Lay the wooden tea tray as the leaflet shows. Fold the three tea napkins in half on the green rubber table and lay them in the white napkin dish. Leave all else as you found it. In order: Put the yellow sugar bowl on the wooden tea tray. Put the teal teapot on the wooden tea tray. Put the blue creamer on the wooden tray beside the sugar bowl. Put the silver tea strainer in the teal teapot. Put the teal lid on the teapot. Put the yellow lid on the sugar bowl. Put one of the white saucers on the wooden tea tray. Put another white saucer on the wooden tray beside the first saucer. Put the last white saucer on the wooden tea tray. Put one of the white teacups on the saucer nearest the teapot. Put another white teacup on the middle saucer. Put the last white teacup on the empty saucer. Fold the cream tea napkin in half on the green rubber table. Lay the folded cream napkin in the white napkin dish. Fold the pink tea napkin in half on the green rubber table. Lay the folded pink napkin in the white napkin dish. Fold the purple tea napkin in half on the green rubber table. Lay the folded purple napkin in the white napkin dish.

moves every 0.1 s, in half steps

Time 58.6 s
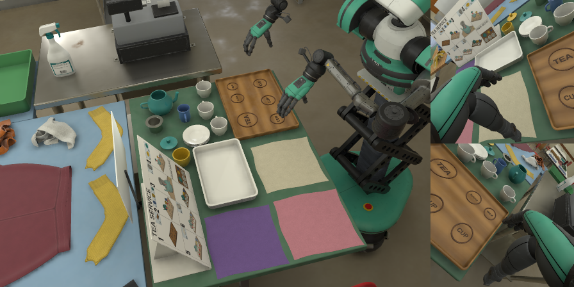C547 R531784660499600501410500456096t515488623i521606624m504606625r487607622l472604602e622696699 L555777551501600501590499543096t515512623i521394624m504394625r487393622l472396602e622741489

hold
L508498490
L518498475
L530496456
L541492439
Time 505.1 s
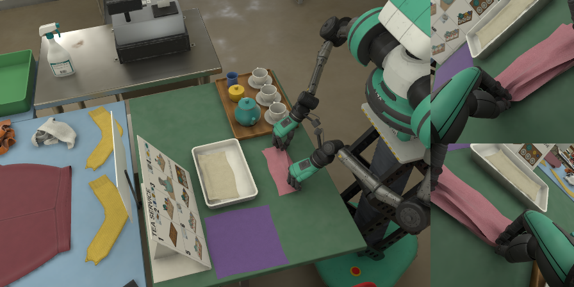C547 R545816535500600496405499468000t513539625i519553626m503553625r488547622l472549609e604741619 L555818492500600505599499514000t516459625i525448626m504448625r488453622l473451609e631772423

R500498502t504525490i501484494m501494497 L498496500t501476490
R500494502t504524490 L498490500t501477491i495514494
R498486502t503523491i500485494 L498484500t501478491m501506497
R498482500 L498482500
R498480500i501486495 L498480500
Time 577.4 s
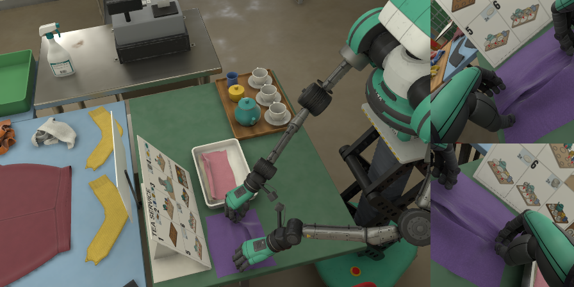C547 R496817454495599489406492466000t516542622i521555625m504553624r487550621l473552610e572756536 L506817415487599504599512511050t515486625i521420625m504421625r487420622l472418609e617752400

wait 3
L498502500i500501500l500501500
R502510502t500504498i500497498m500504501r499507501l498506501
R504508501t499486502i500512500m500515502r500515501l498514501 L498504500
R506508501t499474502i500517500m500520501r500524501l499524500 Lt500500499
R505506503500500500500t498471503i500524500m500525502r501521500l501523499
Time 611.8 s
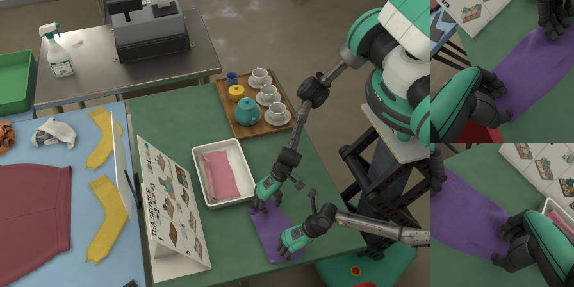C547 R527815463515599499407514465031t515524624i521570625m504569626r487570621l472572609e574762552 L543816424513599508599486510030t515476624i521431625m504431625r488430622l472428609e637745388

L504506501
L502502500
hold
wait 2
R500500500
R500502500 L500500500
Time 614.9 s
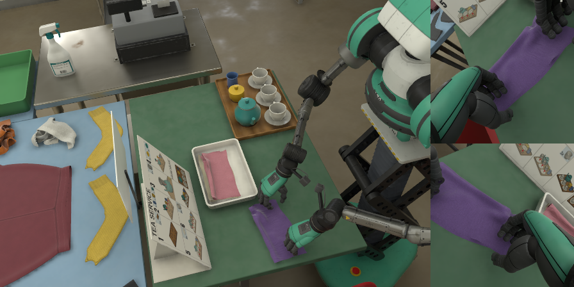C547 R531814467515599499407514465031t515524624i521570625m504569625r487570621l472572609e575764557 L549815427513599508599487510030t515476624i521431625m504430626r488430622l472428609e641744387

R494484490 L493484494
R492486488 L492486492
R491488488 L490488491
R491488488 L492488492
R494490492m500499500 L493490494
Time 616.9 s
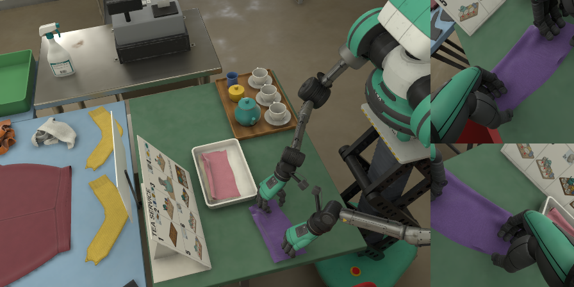C547 R529815463515599499407514465030t515524624i521570625m504569625r487570621l472572609e575763553 L547817425514599507598485510030t515476624i521431625m504430625r488430622l472428609e639745387

R504510501 L502510500
R502504500 L502504500
hold
R500500500
L500500500
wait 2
R500502500m500501500 L500502500
hold
R502502500 L502504500m500500501
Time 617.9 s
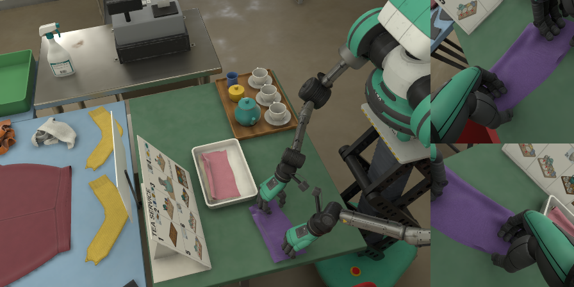C547 R530816463515599499407514465030t515524624i521570625m504569625r487570621l472572609e575763553 L547818426514599507598486510030t515476624i521431625m504431625r488430622l472428609e639745387

R506502501 L506504501
R510502502 L510502502m500500501
R512502503 L512502503
R512502503 L514502503
R512502503m501500501 L514502503
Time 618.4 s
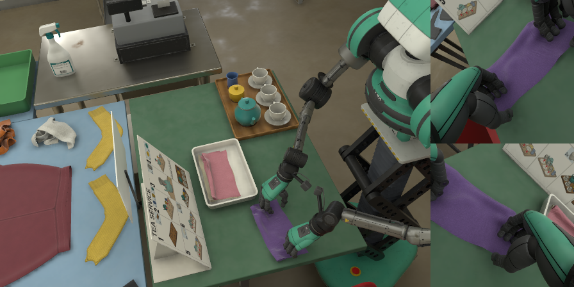C547 R531816464515599499407514465031t515524624i521570625m504570625r487570621l472572609e576764554 L549818426513599507599486510030t515476624i521431625m504430625r488430622l472428609e641745387

R512502503 L512502503
R512502503 L512502501
R512502503 L512502501
R510502502 L512502503
R509502504m499500500 L512502503
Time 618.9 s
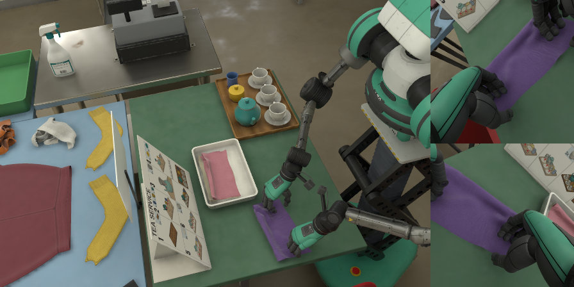C547 R534816464515599499407514465031t515524624i521570625m505570625r487570621l472572609e577765555 L552818427513599507599486510030t515476624i521431625m504431625r488430622l472428609e642744386

R511502505 L512502503500500500500
R512502503 L512500501
R510502502 L512500501
R510500502 L512502503
Lm500501500
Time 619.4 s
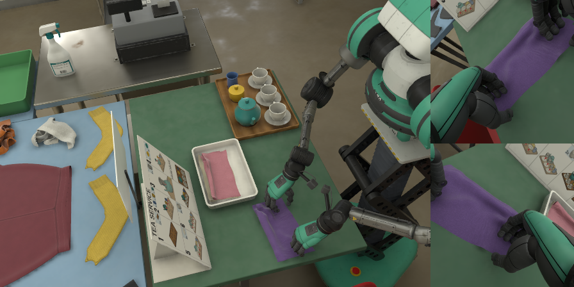C547 R537816465515599499407514465031t515524624i521570625m504570625r487570621l472572609e578766556 L555818427513599507599486510030t515476624i521431625m504431625r488430622l472428609e644742385

R504502501m500500501
hold
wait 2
R498496500t500498500i500502500m500503500r500503500l500503500 L500494500t500502500i500497500m500497500r500498500l500497500
R498490500 L498486500m500496500
R494482499 L492478498t500502500l500498500
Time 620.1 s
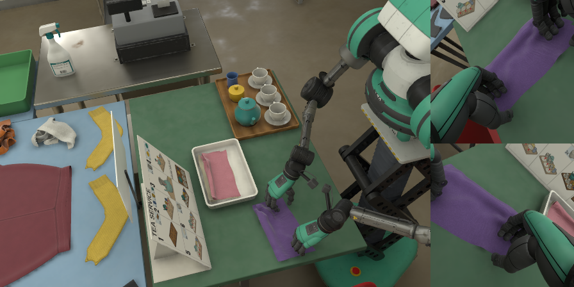C547 R537815465515599499407514465034t515523624i521571625m504571626r487572622l472574609e578766556 L555816427514599507599486510033t515477624i521429625m504429625r488428622l472426609e644742385

R492476498 L490476498m500499500
R486478497498500502500 L484480496500500502500
R482484496497500505500 L479486493501498504500
R479492495496500507500 L475494492501498506500
R475498494496502507500 L473498492501500506500
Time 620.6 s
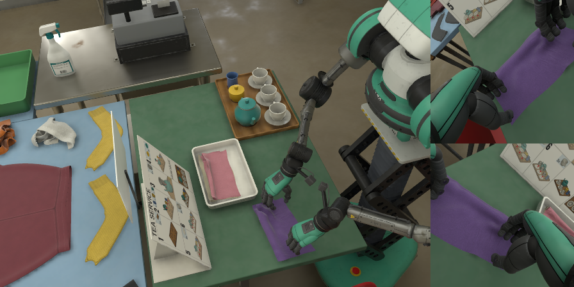C547 R533811464512599497407511465035t515522624i521572625m504572626r487573622l472575609e577764556 L550812426511599507599489511035t515478624i521428625m504428625r488428622l472426609e643742385

R475498494494502507500 L473498492502500509500
R475498494494502507500 L473498494502498509500
R475500494496502507500 L473500492501498506500
R475500494496502507500 L471498491500498508500
R473498494496500507500 L471498491500498508500
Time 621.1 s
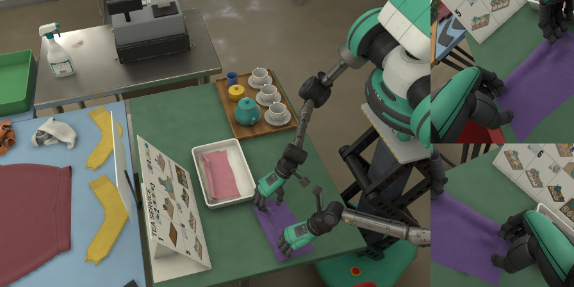C547 R526811462506600493406503467035t515522624i521572625m504572626r487573622l472575609e576764555 L542812424504600509599495512035t515478624i521428625m504428625r488428622l472426609e640744386

R473498494496500509500 L471498491500500508500
R475500494494502509500 L471500491501500506500
R477500493494502507500 L473502494501498506500
R479506495497502505500 L477504495501498506500
R481512496 L479510493
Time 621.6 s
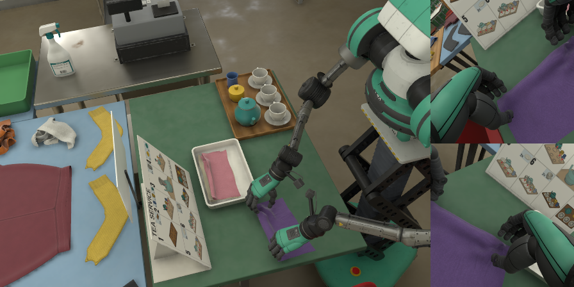C547 R519811460499599489406495467035t515522624i521572625m504572626r487573622l472575609e575763553 L535813422498600509599501513035t515478624i521428625m504428625r488428622l472426609e638747389

R486514497500500502500 L484512496500500502500
R492510498 L490512498500500502500
R496506499
L500502500
hold
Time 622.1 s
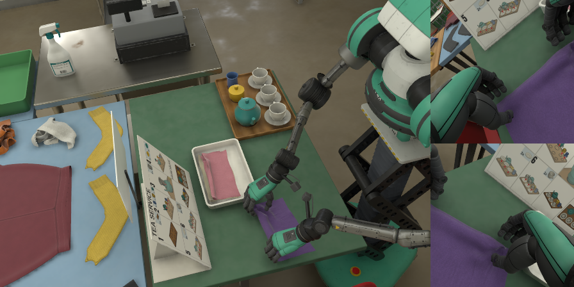C547 R516813460498599489406495467035t515522624i521572625m504572626r487573622l472575609e575763552 L532815421496600509599502513035t515478624i521428625m504428625r488428622l472426609e636748390

hold
hold
R502504500 L500504500
R502508500 L500508500
R502512500 L502512500
R502512500e498498500 L502512500
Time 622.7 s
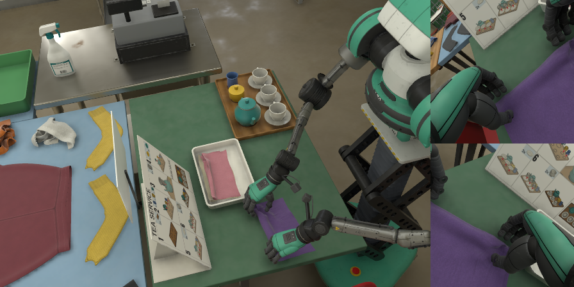C547 R517816460498599489406495467035t515522624i521572625m504572626r487573622l472575609e576763552 L532817421496600509599503512035t515478624i521428625m504428625r488428622l472426609e636749390

R502510498 L502510500
R502506500 L502508500
R502504500
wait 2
Lt500501500
R500502500t501499500
L500502500
hold
R500504500 L500504500
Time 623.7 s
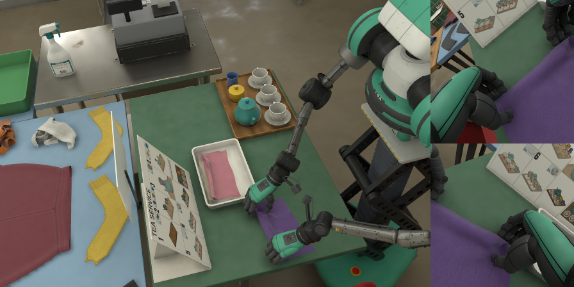C547 R517817460498599489406495467035t515522624i521572625m504572626r487573622l472575609e575763552 L532818421496600509599502513035t515478624i521428625m504428625r488428622l472426609e636749391

Rt501499501 Lt501502501
hold
hold
hold
Rt501498500
Lt501502500
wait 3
Rt500501500i500498500m500497499r500497500l500497500 Lt501499500i500502500m500503500r500504500l500503500
R498506500t500504500i500496500m500494499r500495500l500495500 L498504502t500496500i500504500m500505500r500506500l500505500
R497506497500500498500m500495500l500495500 L496504501500500498500m500505500l500505500
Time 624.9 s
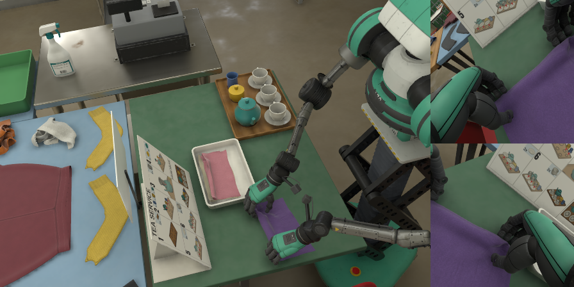C547 R517817460498599489406495467033t515522624i521570625m504570625r487570622l472572609e575763551 L532818421496600509599502512033t515478624i521429625m504430625r488431622l472428609e636750391

R492504498t500505500i500496500m500496500r500495500l500495500 L494506499t500495500i500504500m500505500r500506500l500505500
R490504498i500496500m500496500r500495500l500495500 L492506498t501495500i500504500m500505500r500506500l500505500
R490504498t500505500i500496500m500495500r500495500l500495500 L492506498i500504500m500505500r500506500l500505500
R492506498500500502500t500506500i500496500r500495500l501495500 L492506498t500494500i500504500m500505500r500506500l500505500
R490506498499500504500i500496500m500496500r500495500l501495500 L491506496500500502500t500497500i500504500m500505500r500506500l500505500
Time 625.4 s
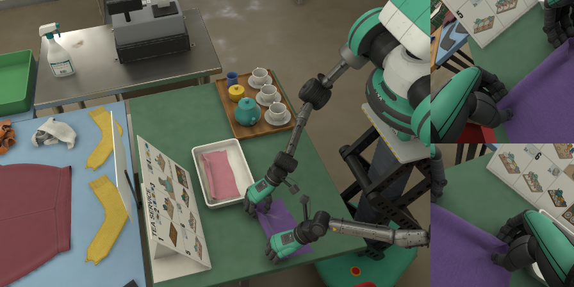C547 R515817459499599489406495467024t515524625i521563625m504562625r487562622l472564609e575762550 L531818421497600509599501512022t515474625i521436625m504439625r488441622l472437609e634750392

R490506498499502504500t500502499i500496500m500495500r500495500l500495500 L491504496499500504500t500499500i500504500m500505500r500506500l500505500
R490504498499502506500i500496500m500495500r500495500l500495500 L491506496499500506500i500504500m500505500r500506499l501505500
R490504498499502506500i500496500m500495500r500495500l500495500 L492506498499498506500i500504500m500505500r500506499l501505500
R492504498499500506500i500496500m500495500r500495500l500495500 L494506499501498506500i500504500m500505500r500506500l500505500
R492506498499500506500i500496500m500495500r500495500l500495500 L492506498i500504500m500505500l500505500
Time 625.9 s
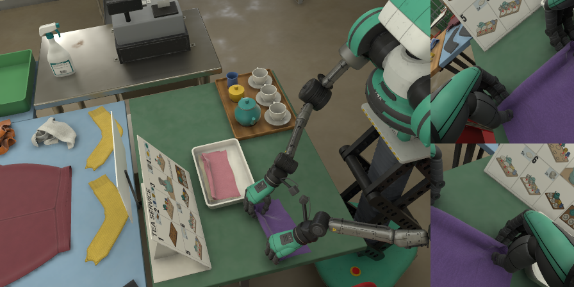C547 R514817458495599488406491468017t515524624i521557625m504555625r487554622l472556609e575763550 L529818421493599509599506513018t515477625i521442625m504446626r488450622l472444609e634751392

Ri500495500m500495500r500495500l500495500 L495506497i500504500m500506500r500504500l500505500
R496506501t500502500i500495500m500495500r500495500l500495500 L497504497500500502500i500505500m500506500l500505500
Ri500495500m500495500r500495500l500495500 Li500505500l500505500
Ri500495500m500495500 Li500505500m500504499
R498504502i500495499 L500506500i500505499
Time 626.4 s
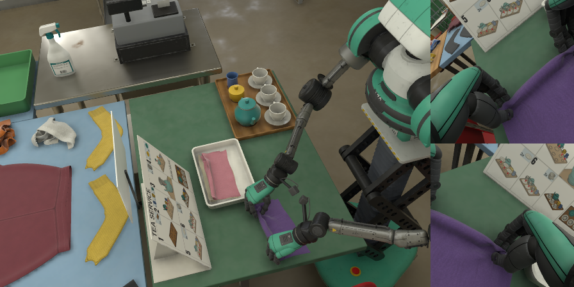C547 R513816458494599488406490468011t515524624i521551626m504548626r487548622l472549609e575763550 L528818421492599509599507513011t515476625i521448626m504452626r488453622l472451609e634751392

Rt500508499i500498499m500499499 Li500505499m500502499
Rt501515497i500495498m501497498 Lt500489498i499502499m500503499
Rt502522495i499493497m501495497 Lt501482496i499504498m501504498
Rt502520495i499492497 Lt502476494i499508497m501506497
Rt501516495m500495498 Lt502481494i499508497
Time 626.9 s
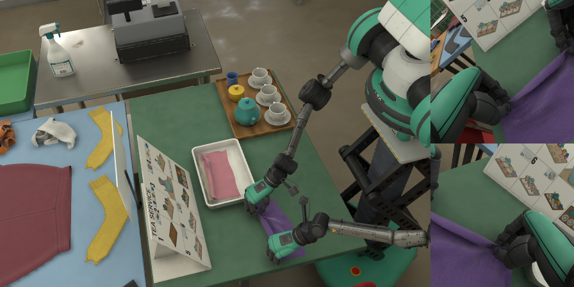C547 R513817458494599488406490468000t515534623i520548625m504547625r487547622l472549609e575763550 L528818421492599509599507513000t516465623i521451625m504454625r488453621l472451609e634751392

Rt501516495i499491497 Lt501484495
Ri499490496 Lt501484495i499510496
Rt502517495
Lt501484494
L500502498t501483494i499511495
R500500502i500489495 L500498498
R498494502 L500494500
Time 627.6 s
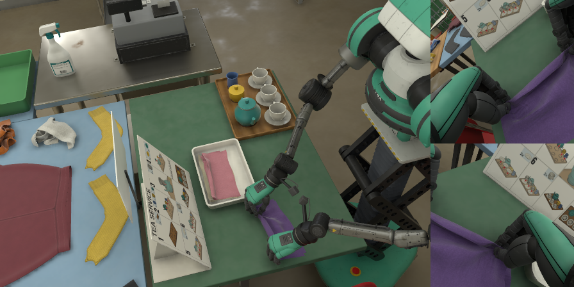C547 R513817458494599487406490468000t515534624i519548625m503547625r487547622l472549609e575763550 L528818421492599509599507513000t516464624i521450625m504454625r488453621l472451609e635751392

R498488500 L500486500t501484494
R500480500i502488495 L500480500
R500476500 L500476500
R500476502 L500476498
R500478500 L500478500i498511496
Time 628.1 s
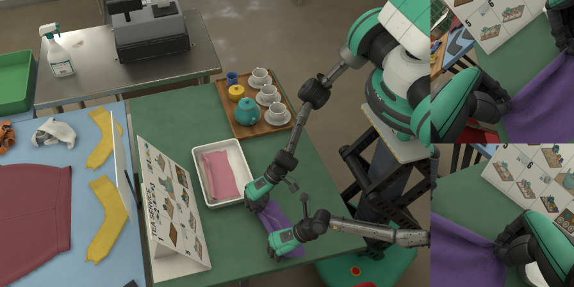C547 R513813458494599488406490468000t516536624i521550625m503547625r487547622l472549609e574762551 L528814421492599509599507513000t516464623i521450625m504454625r488453621l472451609e635749391

R500478500 L500480500
R500476500 L500478500
R502476500 L500474500
R504474501500498500500 L502472500498502500500
R506472501502496500500 L502470500498506502500
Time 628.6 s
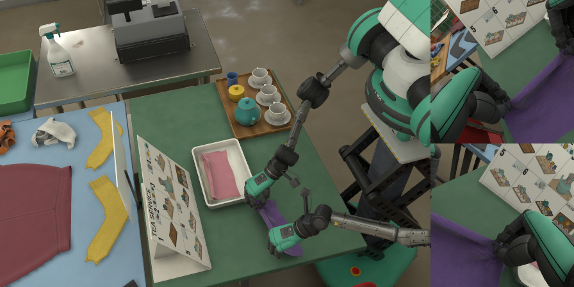C547 R513805458493599487406490467000t516536624i521550625m503547625r487547622l472549609e573761552 L528807420492599508599507513000t515464624i520450625m504455625r488453621l472451609e635747389

R505470503502494498500 L502468502498506502500
R505468503502494498500 L502470502498504502500
R507468504502496500500 L502468500498506502500
R507470504502496500500 L504468501498506502500
R505468505502496498500 L502468502
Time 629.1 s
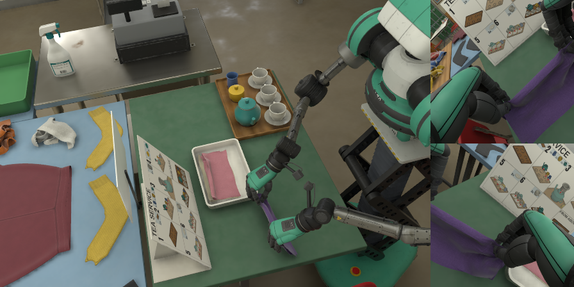C547 R515798459494599489407490464000t516536624i521550625m503547625r487547622l472549609e572760554 L529799421491599507599509507000t515464624i520450625m504455625r488453621l472451609e636743387

R503468505e486488507 L500468502500502500500
R501470504 L500468502
R503470505 L498470502i500512495
R501468504 L498468502
R501468504 L498468502
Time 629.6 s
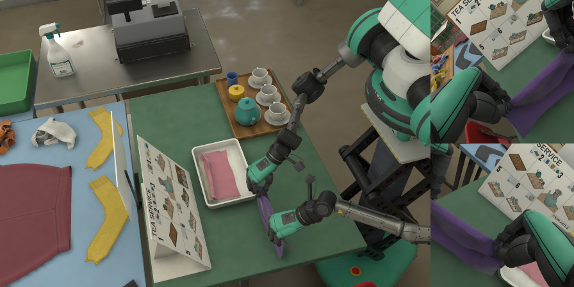C547 R516789461495599490408491462000t516536624i521550625m503547625r487547622l472549609e569758555 L528790421491599507599509506000t516464624i522450625m504455625r488453621l472451609e635741385

R501468504 L498468502
R501468504 L497468503
R501474504 L498474502
R502480502 L500482502
R502488502 L500488502
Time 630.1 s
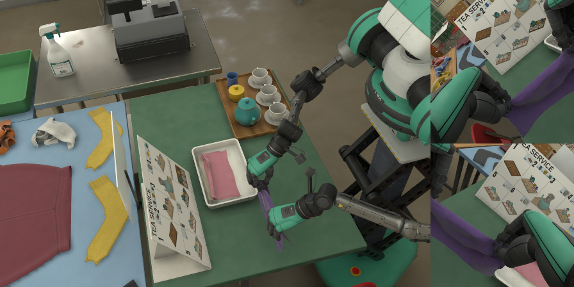C547 R516781462495599490408491462000t516536624i521550625m503547625r487547622l472549609e567756555 L528783422491599507599509506000t517464624i522451625m504455625r488453621l472451609e634739384

hold
R500500500
hold
hold
hold
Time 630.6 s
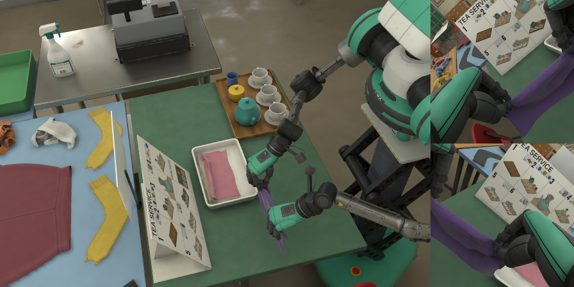C547 R516781462495599490408491462000t516536624i521550625m503547625r487547622l472549609e567756555 L528782422491599507599509506000t517464624i522451625m504455625r488453621l472451609e634739384

hold
hold
hold
R500500502
R492498506 L492498506
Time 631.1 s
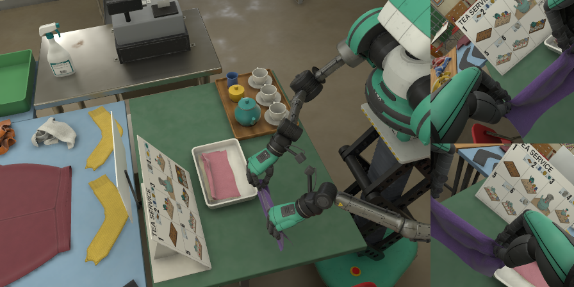C547 R516781462495599490408491462000t516536624i521550625m503547625r487547622l472549609e567756555 L528782422491599507599509506000t517464624i522451625m504455625r488453621l472451609e634739384

R482496514500498502500 L483496512498500500500
R472494522 L473494520
R465494529 L467494529
R464494533 L464494531
R464492533 L464494531
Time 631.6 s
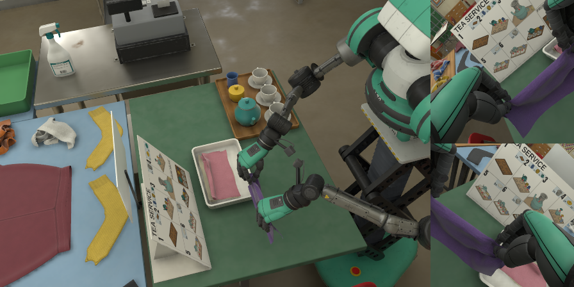C547 R508779469494599490408491461000t516536624i521550625m503547625r487547622l472549609e566755559 L519781429491599506599508506000t517464624i522450625m504455625r488453621l472451609e625743389

R468492534 L468494534
R471494536502500500500 L473496537
R476496540 L477496538e467506519
R478498542e498490534 L480498541
R482500543 L482498543
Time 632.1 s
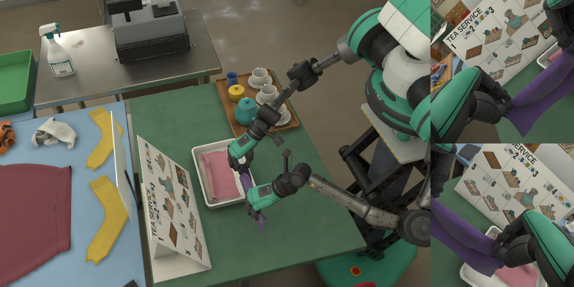C547 R501778479494599490408491461000t516536624i521550625m503547625r487547622l472549609e565753566 L512780440491599506599508506000t517464624i522450625m504455625r488453621l472451609e615746395

R481498545 L483500545
R483500545 L483500545
R483500545 L483500545
R483500545 L484500543
R481500545 L481498545
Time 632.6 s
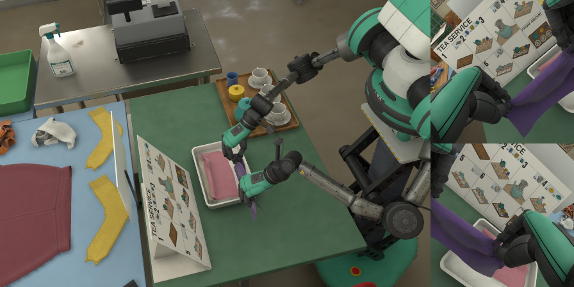C547 R496778491494599490408491461000t516536624i521550625m503547625r487547622l472549609e566751575 L507780452491599506599508506000t517464624i522450625m504455625r488453621l472451609e608749403

R481500545 L481498545
R483500545 L483500545
R483498545 L484500543
R481498545 L484500543
R481500545 L484500543
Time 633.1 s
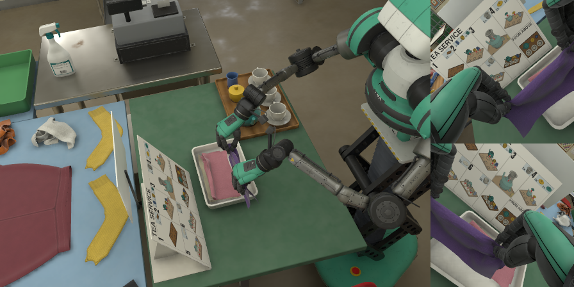C547 R491778504494599490408491461000t516536624i521550625m503547625r487547622l472549609e568750583 L503780464492599506600508506000t517464624i522450625m504455625r488453621l472451609e600750412

R483500545 L483498545
R483500545 L484498543
R484500543 L484502542
R485500540 L485502540
R488504536 L488502536e482494523
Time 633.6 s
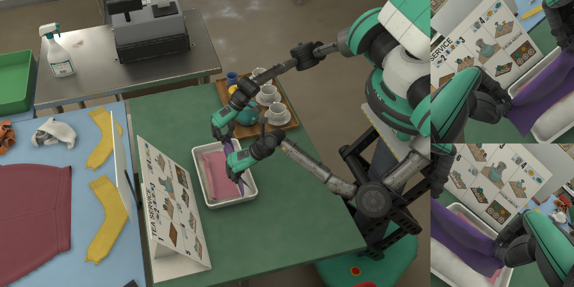C547 R487779515494599491408491461000t516536624i521550625m503547625r487547622l472549609e570747589 L498780476492599506600508506000t517464624i522451625m504455625r488453621l472451609e594750421

R488506532e503490521 L491504531
R489506528 L492506525
R494502515 L494502515
R499500504
hold
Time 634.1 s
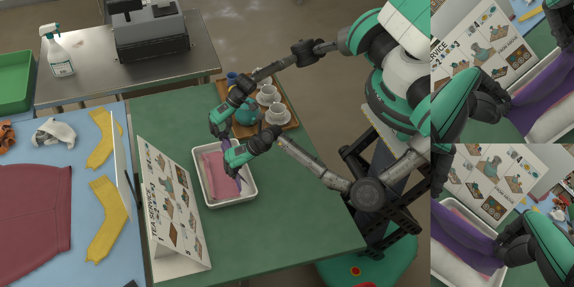C547 R485780520494599490408491461000t516536624i521550625m503547625r487547622l472549609e571746593 L497781481491599506599508506000t517464624i522450625m504455625r488453621l472451609e591749425

hold
hold
hold
hold
hold
R497502512 L498504510
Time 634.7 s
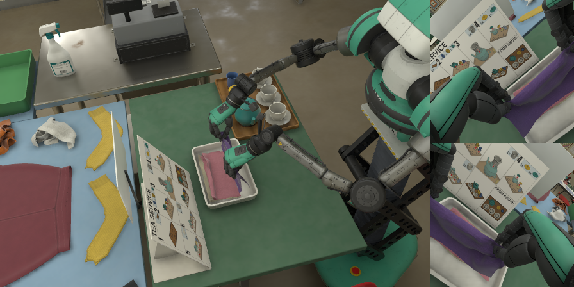C547 R485780520494599491408491461000t516536624i521550625m503547625r487547622l472549609e571746593 L497781481491599506599508506000t517464624i522450625m504455625r488453621l472451609e591749425

R493506523 L493508521
R492510525 L493510523
R493512521 L494512519
R494516515 L495518513
R496522507 L496522507
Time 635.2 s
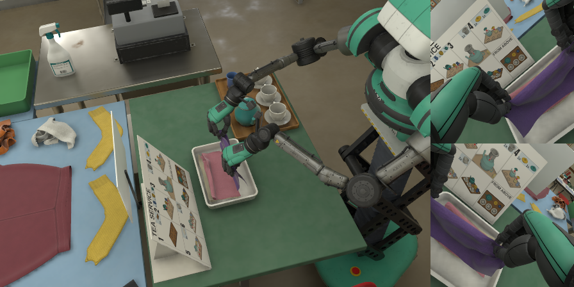C547 R483783525495599491408491461000t516536624i521550625m503547625r487547622l472549609e572746595 L495785486491599506600508506000t517464624i522450625m504455625r488453621l472451609e590750430

R498526502 L500526502
R500526500 L500526500
R500526500 L498526500
R498526502 L497528497
R494528501 L496528499
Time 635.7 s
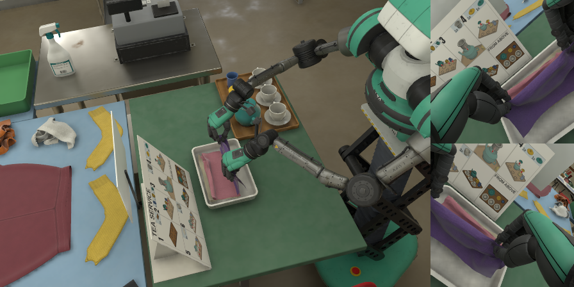C547 R483790525495599491408491461000t516536624i521550625m503547625r487547622l472549609e573748594 L494792486491599506599508506000t517464624i522450625m504455625r488453621l472451609e591752431

R494528499 L495528497
R492526498 L493526496500500502500
R490524498500500502500 L491524496
R488524497499498504500 L488522497500502502500
R486522497499498504500 L486522497499502504500
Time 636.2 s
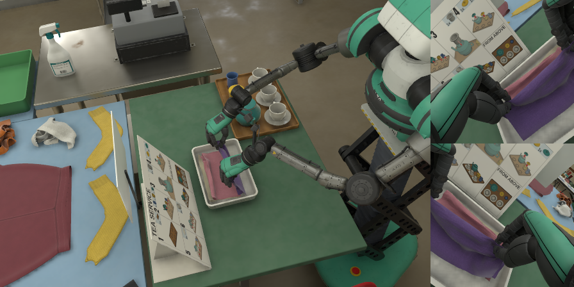C547 R480797525494599490409490461000t517536624i521550625m503547625r487547622l472549609e573750591 L492799485491599506599509506000t517464624i522450625m504455625r488453621l472451609e591753434

R484522496499498504500 L485522494499502504500
R484520496499498504500 L485522494499502504500
R484520496499498504500 L483520494499502506500
R482520498501498506500 L482520496499502506500
R482520496 L481518496
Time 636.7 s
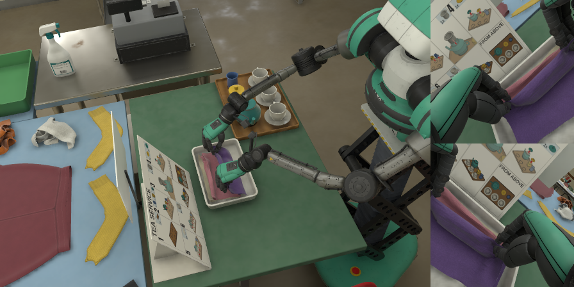C547 R475804524490599490410487459000t517536624i521550625m503546625r487547622l472549609e572752587 L487806484486599505599513503000t517464624i522450625m504455625r488453621l472451609e590753437

R482518496 L481518496498502502500
R481518496 L481518496
R481518496 L481518494500500500500
R484514496 L485514494
R488508497 L489508495
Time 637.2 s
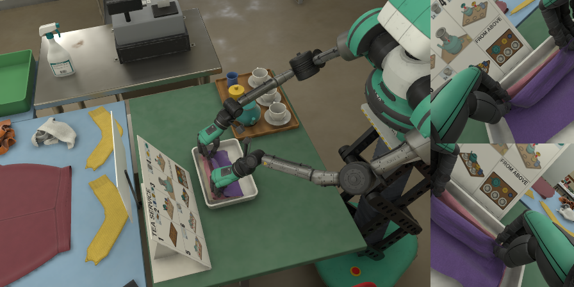C547 R470809522490599490410486458000t517536624i521550625m503546625r487547622l472549609e569752581 L482811483486599504599514502000t517464624i522450625m504455625r488453621l472451609e587750442

R494504501
L498500500
hold
hold
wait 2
R498498500 L498500498
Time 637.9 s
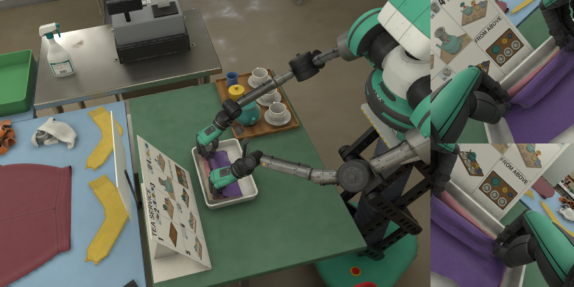C547 R469809522489599490410486458000t517536624i521550625m503546625r487547622l472549609e568752580 L481811483486599504599514502000t517464624i522450625m504455625r488453621l472451609e587750443

R496498499 L495498497
R494500501 L492498498
R494500501 L492498498
R496498501 L494498499
R496498499 L494498499e494488501
